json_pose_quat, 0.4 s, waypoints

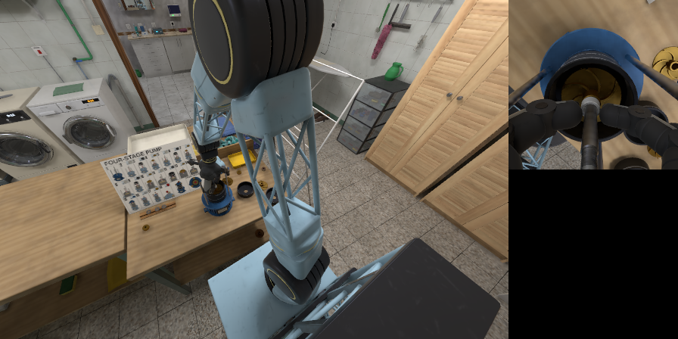R 540 68 974, 4 4 -100, 70 -72 0, 16, tips 0 -23 159, 30 95 176, 0 16 161, -30 95 176. Base. Camera 8 162 1632, 58 -35 -73, -51 -86 0
{"arm": {"position": [0.540, 0.068, 0.974], "rotation": [0.011, -0.927, -0.375, -0.025], "gripper": 0.016, "thumb": [0.000, -0.023, 0.159], "index": [0.030, 0.095, 0.176], "middle": [0.000, 0.016, 0.161], "ring": [-0.030, 0.095, 0.176]}, "base": [0.000, 0.000, 0.000]}

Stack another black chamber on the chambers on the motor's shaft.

{"arm": {"gripper": 0.026, "thumb": [0.000, -0.025, 0.158], "index": [0.030, 0.120, 0.161], "middle": [0.000, 0.023, 0.160], "ring": [-0.030, 0.120, 0.161]}}
